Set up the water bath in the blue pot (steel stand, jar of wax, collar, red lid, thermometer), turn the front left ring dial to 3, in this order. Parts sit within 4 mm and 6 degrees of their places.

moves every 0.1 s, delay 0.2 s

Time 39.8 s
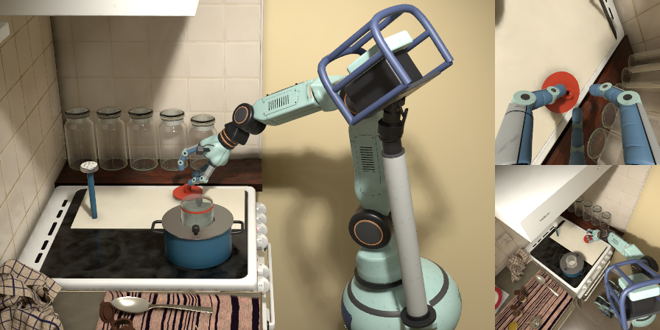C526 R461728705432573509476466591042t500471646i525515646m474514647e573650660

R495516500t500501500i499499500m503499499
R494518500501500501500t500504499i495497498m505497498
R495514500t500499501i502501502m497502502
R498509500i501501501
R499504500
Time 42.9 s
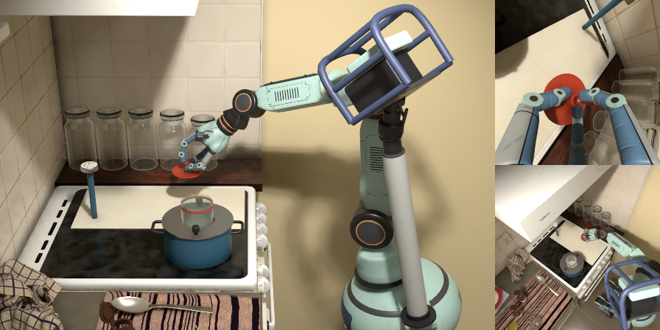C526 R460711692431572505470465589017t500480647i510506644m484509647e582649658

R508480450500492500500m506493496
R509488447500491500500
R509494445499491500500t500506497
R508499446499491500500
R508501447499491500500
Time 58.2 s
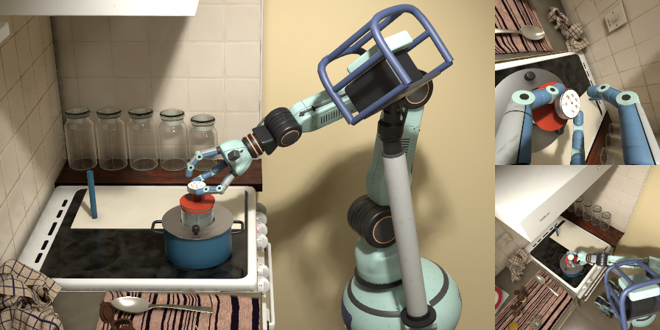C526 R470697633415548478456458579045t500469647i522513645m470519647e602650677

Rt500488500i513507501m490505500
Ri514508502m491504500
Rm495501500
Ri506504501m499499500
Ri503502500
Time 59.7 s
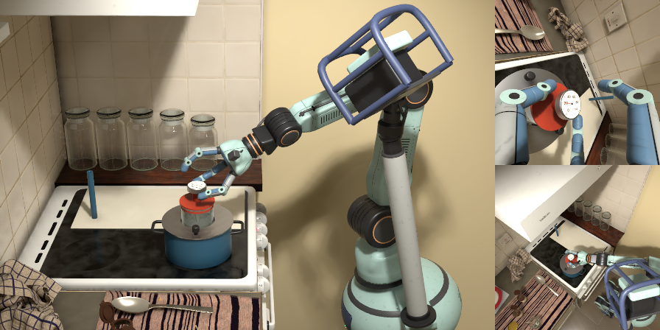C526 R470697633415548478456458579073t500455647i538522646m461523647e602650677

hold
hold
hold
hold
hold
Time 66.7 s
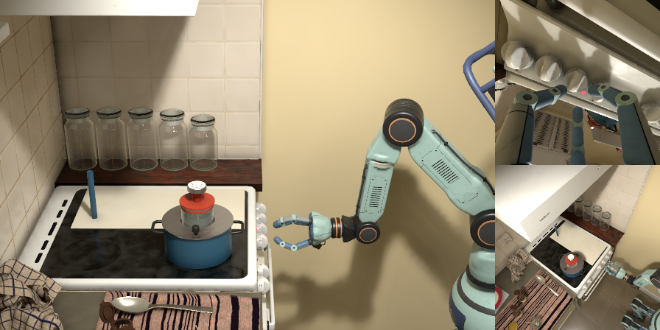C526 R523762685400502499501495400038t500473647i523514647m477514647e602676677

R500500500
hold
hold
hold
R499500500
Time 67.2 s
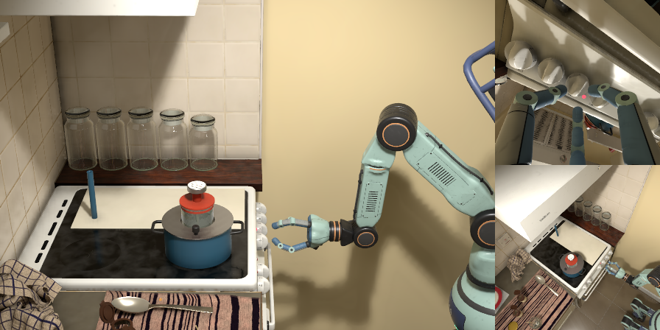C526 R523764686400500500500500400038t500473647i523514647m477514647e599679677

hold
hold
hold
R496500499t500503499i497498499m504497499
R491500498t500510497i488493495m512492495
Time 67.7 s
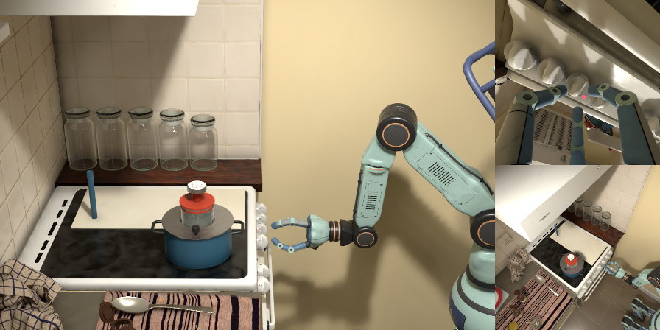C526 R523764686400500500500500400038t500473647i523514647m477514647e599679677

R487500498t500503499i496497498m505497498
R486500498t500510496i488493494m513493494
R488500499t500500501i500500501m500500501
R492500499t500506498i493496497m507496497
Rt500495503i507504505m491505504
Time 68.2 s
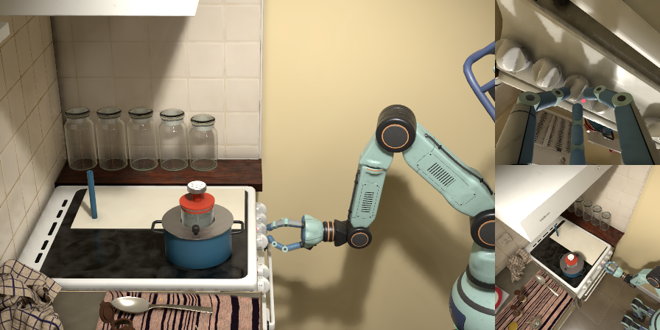C526 R518764685400500500500500400021t500480644i516509643m485509644e598680676

Ri508505504m490505504
Rt500498501i504502502m496501502
R499500500t500510496i488493494m513492494
Rt500519491i476486486m525485485
Rt500502502i499499502m501500502
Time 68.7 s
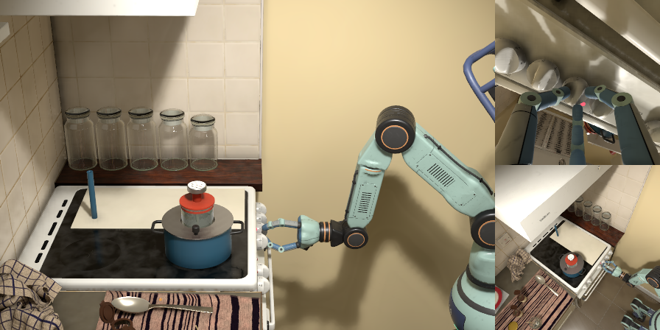C526 R516764685400500500500500400028t500479646i519511646m481511646e598680676

Rt500494503i504501505m490504505
Ri505500505
Ri500498502
Rt500498500i497497500
Rt500507497i493495496m508495496
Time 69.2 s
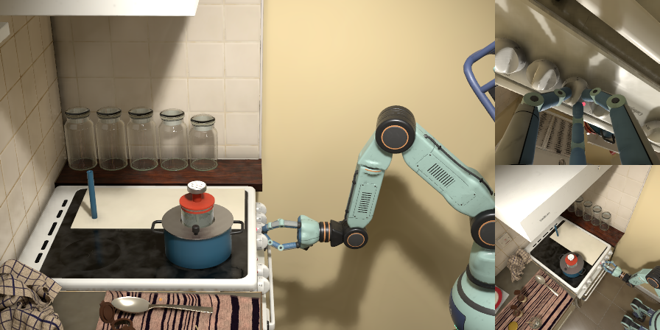C526 R515764685400500500500500400019t500480647i512508646m485509646e598680676

Rt500516493i484490489m519489490
R500500501t500522488i476485480m527484482
Rt500519490m520487486
Rt500519490i482485485m516488488
hold
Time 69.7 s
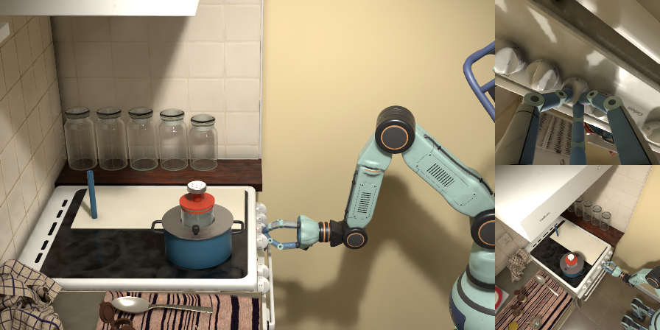C526 R515764685400500500500500400006t500484645i505506643m493506642e598680676

hold
R501500500491500500500i483484485
R501500500482500500500t500519489m515487488
R501499501471500500500
R501499501461500500500
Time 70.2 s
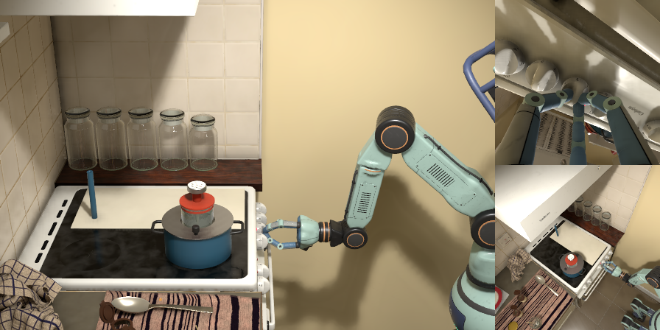C526 R515764685400500500500495400005t500485645i504506643m493506642e598680676

R501499501454499500500m512485489
R501500501450499501500
R501500502449500501500
R501500502449500500500m511484489
R501500502449500500500
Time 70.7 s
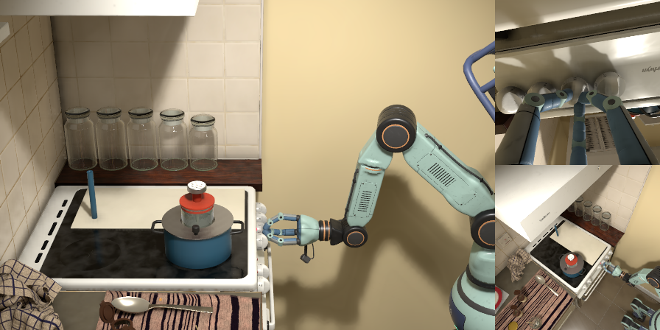C526 R515763685400499500500431428005t500485645i505505644m494507642e598680676

R501501502449499500500
R501501502449499500500
R501501502449500500500t501520488i483484484m511484489
R501502501449500501500
R501502501449500501500
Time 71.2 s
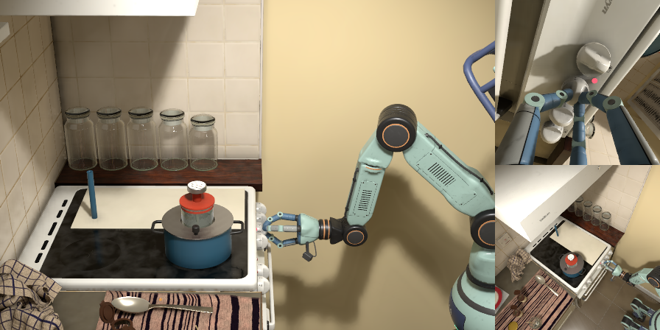C526 R515762686400500500500401514005t500485645i505505644m494507642e599679677

R501502501449499500500t501520488m510483490
R501502500449499500500
R501503500449500501500
R501503500450500501500
R501502499452499500500t501520488i483485485m509483490
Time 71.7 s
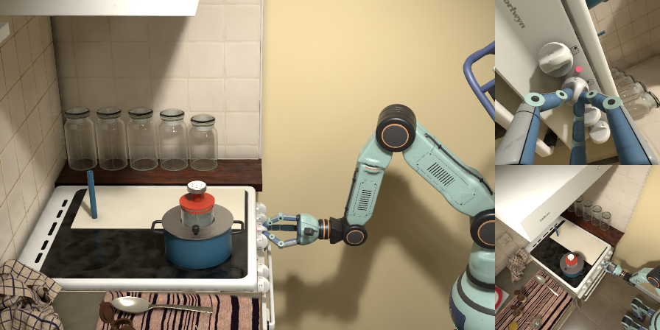C526 R515763687400500500500453588005t500485645i505505644m493506643e599680677

R501502499458499500500
R501501498468500500500
R501501498479500500500t501521488m508483490
R501500499490500500500t501522487i484484486m508483491
hold
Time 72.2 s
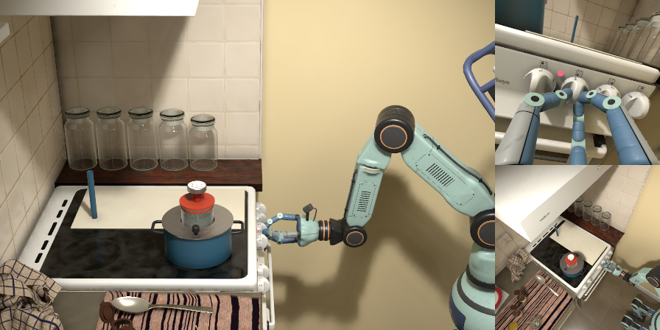C526 R515764687400500500500531595005t500484645i505505644m494506643e598680677

Rt501521488i485484486
hold
Rt501516491i488489490m509491493
Rt500506497i496496497m502495498
Rt500499500i501500500m499500500
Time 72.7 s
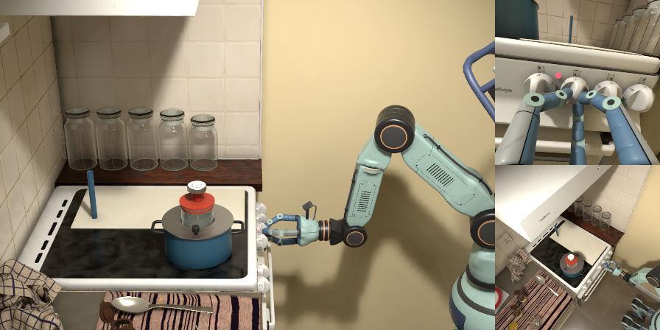C526 R515764687400500500500539592005t500484645i504505644m493506643e598680677

R500500499t500497500i503501500m497501500
Rt500495500i504502500m496502500
R500500499m496501500
Rt500499500
Rt500502500i502500500
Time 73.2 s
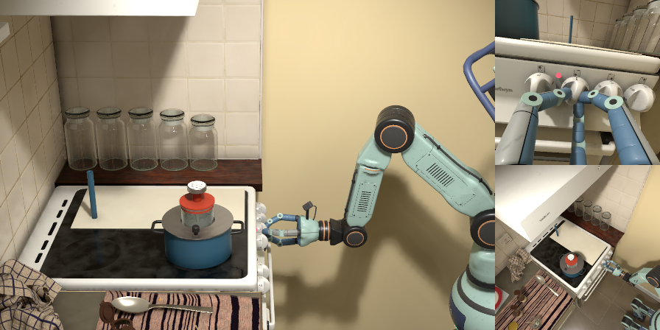C526 R515764687400500500500539592012t500481645i507507644m491508643e598681677

R501500500t500498500i511504500m492503501
R507500500t500496501i512505502m489504503
R515500500t500494501i511505502m488505503
R522500500t500485501i516508502m484508502
R526500500
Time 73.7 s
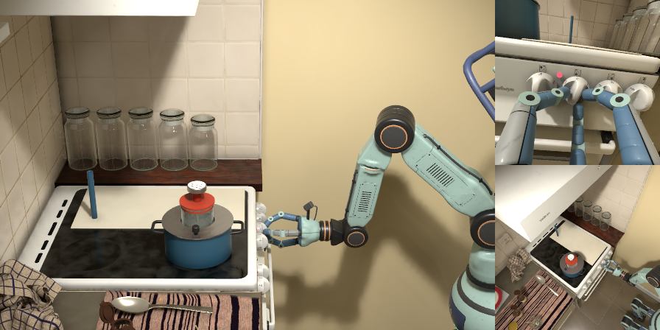C526 R517764687400500500500539592025t500478645i516511645m483511644e598680677

R521500500
R513499500
R506500500i502501500
R502500500
hold
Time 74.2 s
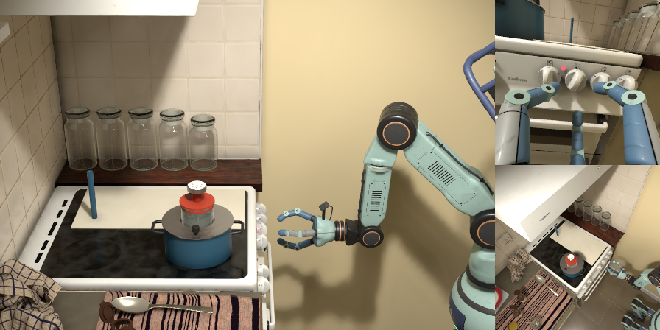C526 R527764687400500500500539592058t500463646i531518647m468519646e600679678

hold
hold
hold
hold
hold
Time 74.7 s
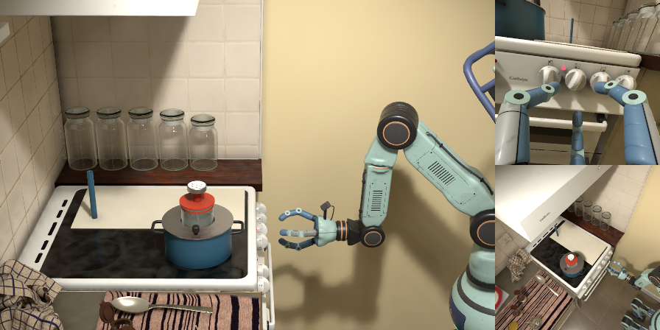C526 R528764687400500500500539592059t500463646i532519647m467519646e600679679

hold
hold
hold
hold
hold
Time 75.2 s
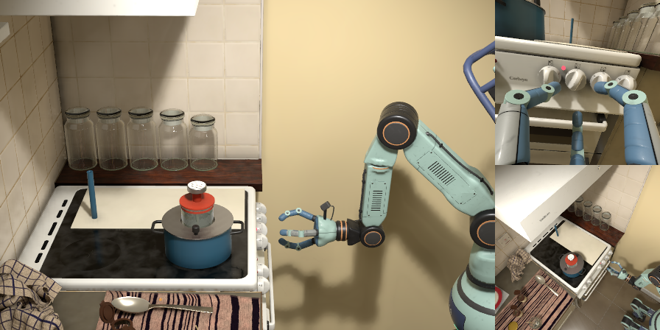C526 R528764687400500500500539592059t500463646i532519647m467519646e600679679

hold
hold
hold
hold
hold
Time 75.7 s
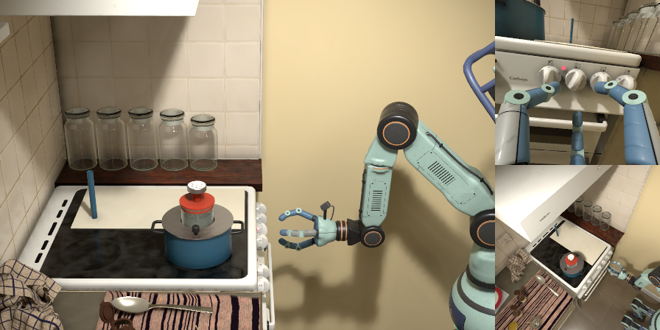C526 R528764687400500500500539592059t500463646i532519647m467519646e600679679

done
